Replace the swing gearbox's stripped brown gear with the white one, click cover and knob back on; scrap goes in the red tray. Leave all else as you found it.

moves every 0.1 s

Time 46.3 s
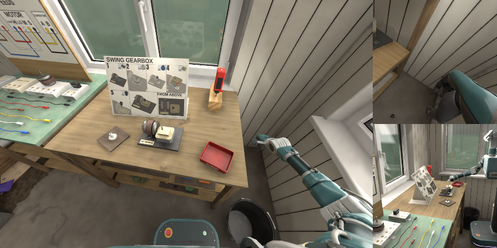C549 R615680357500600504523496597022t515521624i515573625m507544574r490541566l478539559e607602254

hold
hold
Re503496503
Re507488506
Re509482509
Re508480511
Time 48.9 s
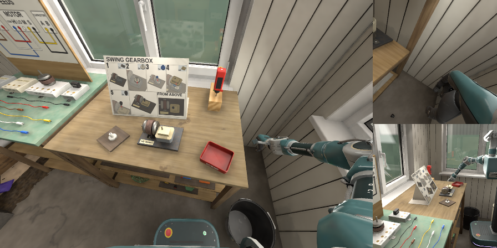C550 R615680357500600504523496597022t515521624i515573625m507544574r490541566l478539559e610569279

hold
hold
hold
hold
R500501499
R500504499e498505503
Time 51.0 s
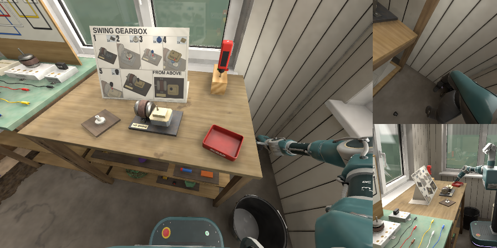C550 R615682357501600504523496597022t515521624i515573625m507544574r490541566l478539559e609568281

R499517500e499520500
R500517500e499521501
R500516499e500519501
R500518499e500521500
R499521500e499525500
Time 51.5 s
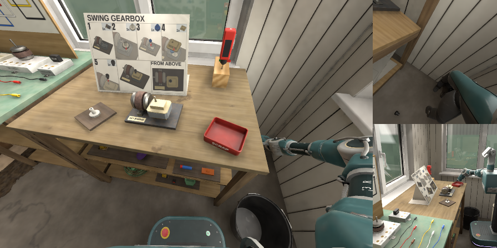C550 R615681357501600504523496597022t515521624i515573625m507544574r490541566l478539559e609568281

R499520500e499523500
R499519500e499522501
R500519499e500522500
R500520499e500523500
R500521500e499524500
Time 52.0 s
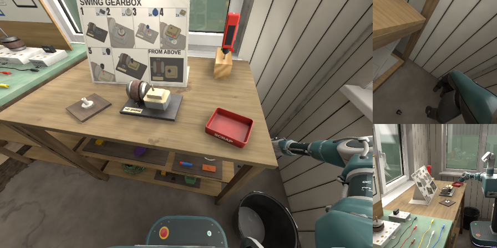C550 R615681357501600504523496597022t515521624i515573625m507544574r490541566l478539559e609568281

R499520500e499523501
R499520499e499523500
R500517499e500520500
R500517500e500521500
R499519500e499522500
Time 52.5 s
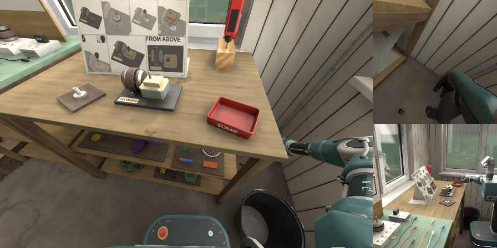C550 R615681357501600504523496597022t515521624i515573625m507544574r490541566l478539559e609568281

R499517499e499520501
R500515500e500518501
R500519500e500522500
R500521499e500524500
R500521499e499523501
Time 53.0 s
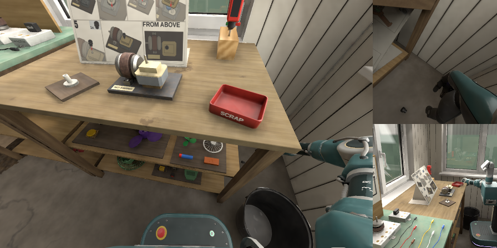C550 R615681357501600504523496597022t515521624i515573625m507544574r490541566l478539559e609568281

R499520500e499523500
R499519500e499523500
R500516500e500519500
R500516500e500519500
R500516499e500518500
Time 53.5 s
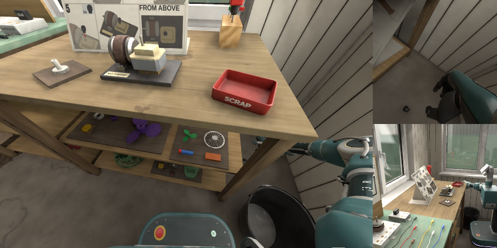C550 R615681357501600504523496597022t515521624i515573625m507544574r490541566l478539559e609568281

R499513499e501516500
R499509500e500512500
R500506500e499508501
R500502500e499505501
Re500503499
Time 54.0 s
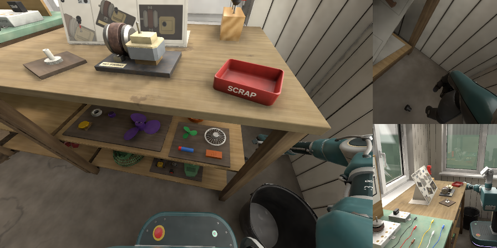C550 R615680357501600504523496597022t515521624i515573625m507544574r490541566l478539559e609567281

hold
hold
hold
R500500500
R500504500e499507501
R499511500e499514501
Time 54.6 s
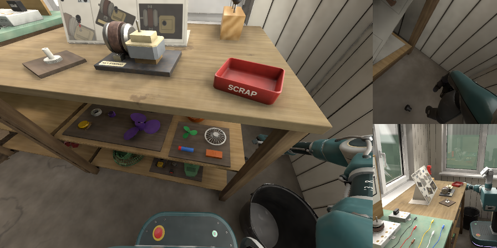C549 R615680357501600504523496597022t515521624i515573625m507544574r490541566l478539559e609567281

R499518499e499521501
R500523500e498526500
R500522500e499525500
R499521499e499523500
R500517500e500520500
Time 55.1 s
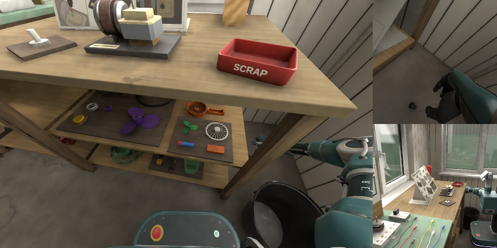C550 R615682357501600504523496597022t515521624i515573625m507544574r490541566l478539559e609568281

R500519500e500522500
R500521500e499525500
R500518500e499521500
R500515500e500518500
R499517500e500520500
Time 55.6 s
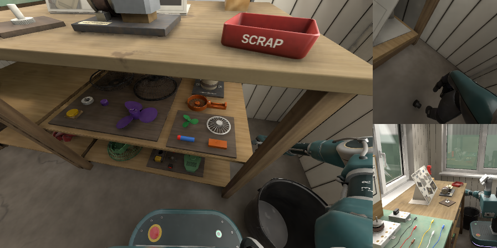C550 R615681357501600504523496597022t515521624i515573625m507544574r490541566l478539559e609568281

R500519499e500521500
R500520500e499522501
R500519500e500522500
R499515500e501518500
R500508500e501511500
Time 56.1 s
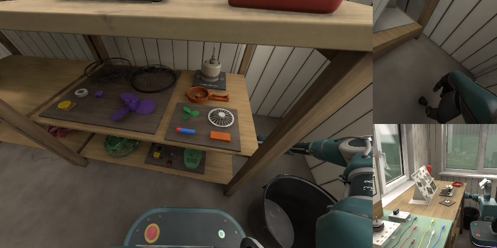C550 R615680357501600504523496597022t515521624i515573625m507544574r490541566l478539559e609567281

hold
hold
hold
hold
hold
R495506499
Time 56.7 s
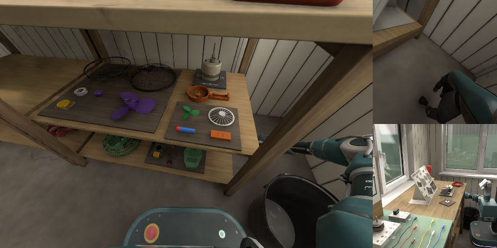C550 R615679357501600504523496597022t515521624i515573625m507544574r490541566l478539559e609567281

R491511498500499500500
R492512498e498514497
R495509499500499500500e498513498
R498508499e498511498
R499507499
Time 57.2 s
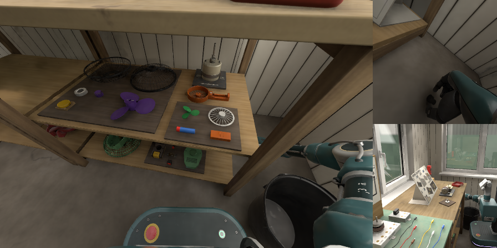C550 R612685356501600503521497598022t515521624i515573625m507544574r490541566l478539559e608573280

R499506500
R499505500
R500503500
R500501500
R499499500500500500500
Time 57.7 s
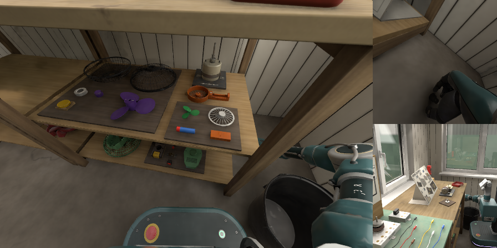C550 R612688356501600503521497598022t515521624i515573625m507544574r490541566l478539559e608576280

R500499500
hold
Rt500502500i500497500
R500498501t500505500i500495500
R500498502
Rt500504500i500495500
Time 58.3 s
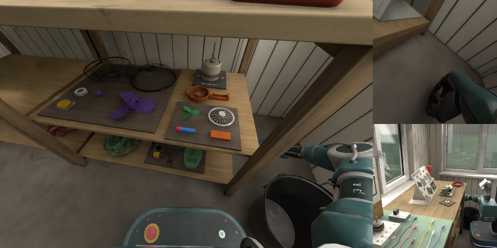C550 R612688357501600503521497598017t515525624i515569625m507544574r490541566l478539559e607576281

Rt500504500i500495500
R501498500t500504500i500495500
Rt500504500i500495500
Rt500504500i500495500
Rt500504500i500495500
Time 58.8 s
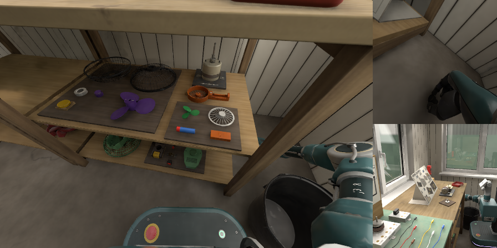C550 R612687357501600503521497598008t515529625i515562626m507544574r490541566l478539559e607575281

Rt500502499i500497499
Rt500506498i501494498m500500498r500500499l501500499
Rt501510497i502490496m500500497r500500497l501500497
Rt501512497i502489497
Ri502489497m500500497r500500497
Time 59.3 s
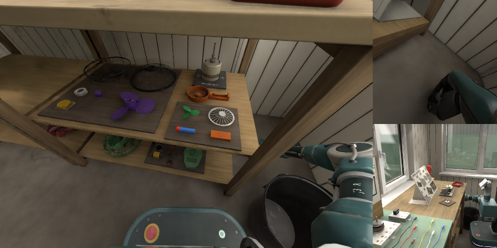C550 R612687357501600503521497598007t515530624i516560625m507544572r490540564l479539557e607575281

Rt501512497m500500497r500500497l501501497
Rm500500497
Rm500500497r500500497
Rm500500497r500501497l500500498
hold
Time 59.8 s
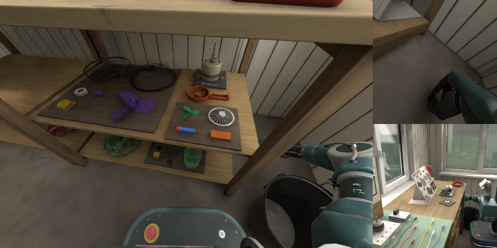C550 R612687357501600503521497598007t515531624i516560626m507544567r490541559l479540553e607575281

Rm500500497r500501497l500501498
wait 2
R500498500m500501498r500501499l500501499
R500492500e499495501
R500483500e499486501
R500476501e499479501
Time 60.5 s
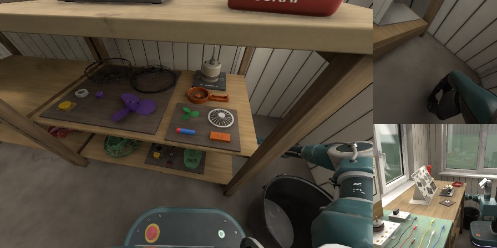C550 R612687357501600503521497598007t515531624i516560626m507545563r490542557l478541551e607575281

R500473500e501475500
R500476500e500479500
R500478500e499481500
R499478500e499480501
R500479500e499481501
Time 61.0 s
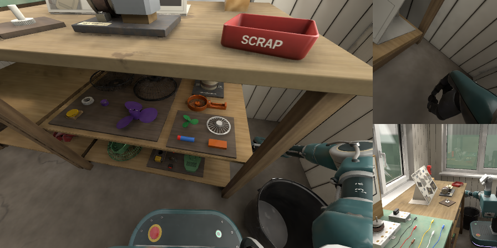C550 R612686357501600503521497598007t515531624i516560626m507545563r490542557l478542551e608574281

R500480500e499482500
R500480499e499482500
R500482500t502511497r499501499e498485500
R500490500e497493500
hold
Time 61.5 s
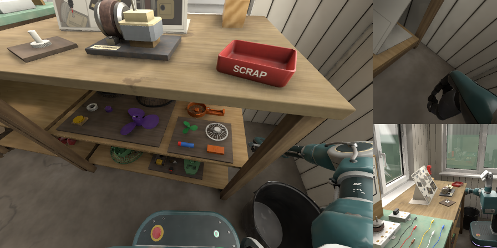C549 R613687357501600503521497598007t515531624i516560626m507545563r490543556l478542551e607575281

hold
hold
hold
hold
R500497500
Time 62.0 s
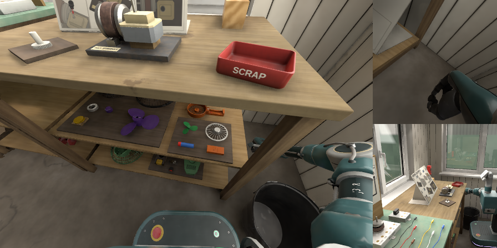C550 R612688357501600503521497598007t516531624i516560626m507545563r490543556l478542551e607576281

R500495500e499498500
R500492499e500495499
R499489499e499492501
R499486500e499488501
R499482501e499485501
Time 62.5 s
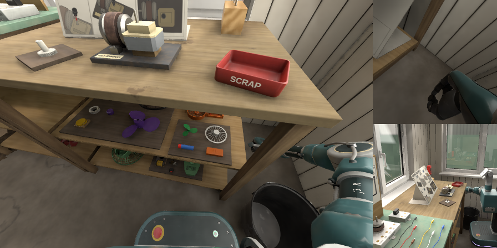C550 R612687357501600503521497598007t516531624i516560626m507545563r489543556l478542551e607576281

R500480500e499482500
R500477499e500479500
R500475499e501477500
R500476500e501478500
R500479500e499482501
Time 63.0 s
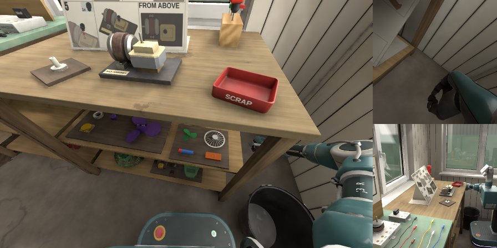C550 R612685357501600503521497598007t516531624i516560626m507545563r489543556l478542551e608574281

R499480499e499483501
R499479500e499482500
R500479500e499482501
R500481500e499483501
R499483500e499485501
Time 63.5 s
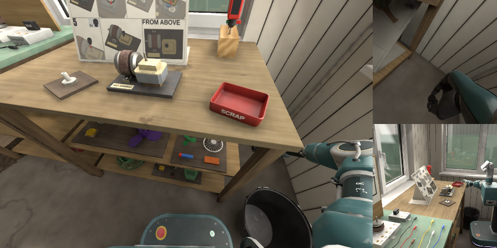C550 R612685357501600503521497598007t516531624i516560626m507545563r489543556l478542551e608574281

R499484499e499487500
R500481500e499484500
R500479500e499482500
R500477500e499480500
R500477499e499479500
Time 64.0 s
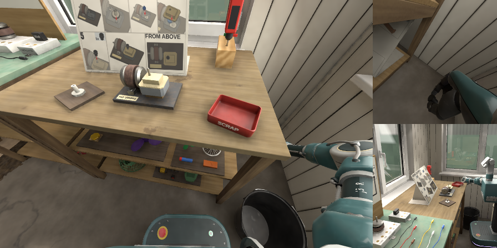C550 R612686357501600503521497598007t516531624i516560626m507545563r489543556l478542551e608575281

R500478499e499480501
R499479499e499482501
R499478500e499481500
R500478500e499481500
R500478500e499481501
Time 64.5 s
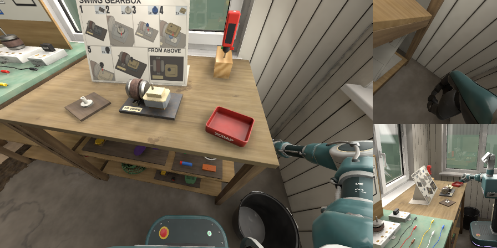C550 R612686357501600503521497598007t516531624i516560626m507545563r489543556l478542551e608575281

R499479500e499481501
R499479500e499482500
R500478499e499480500
R500476499e500478500
R499478500e499482500
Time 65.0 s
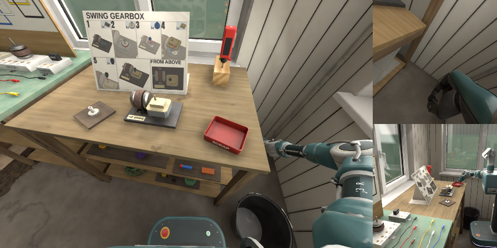C550 R612685357501600503521497598007t516531624i516560626m507545563r489543556l478542551e608574281

R500479499e499482500
R500478499e499480501
R499478500e499481501
R499480500e499483501
R499481499e499484501
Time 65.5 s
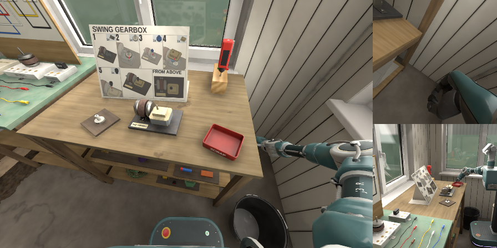C550 R612686357501600503521497598007t516531624i516560626m507545563r489543556l478542551e608575281

R500480499e499483501
R500479499e499482500
R499478500e499481500
R499479500e499481501
R499481500t503511497e499484501
